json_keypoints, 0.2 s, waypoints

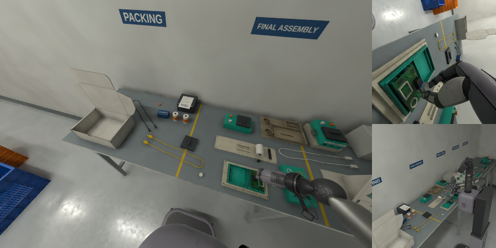R 376 -232 71, 43 0 -90, 1 100 0, 3, tips 13 28 104, 14 50 105, 5 38 53, -8 36 47. Base. Camera 122 20 620, 61 19 -77, 30 -95 0
{"arm": {"points": [324.2, -231.6, 179.4, 375.7, -243.3, 71.0, 375.8, -220.2, 71.0], "thumb": [13.2, 28.2, 104.2], "index": [14.0, 49.5, 105.4], "middle": [5.5, 38.2, 52.7], "ring": [-8.2, 35.7, 47.2]}, "base": [0.0, 0.0, 0.000]}

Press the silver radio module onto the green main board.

{"arm": {"points": [311.3, -247.7, 169.3, 362.2, -258.3, 60.7, 362.3, -238.3, 60.7], "thumb": [17.8, 56.3, 91.1], "index": [18.2, 22.4, 91.3], "middle": [5.5, 38.2, 52.6], "ring": [-8.2, 35.8, 47.3]}, "base": [0.0, -0.1, 0.000]}
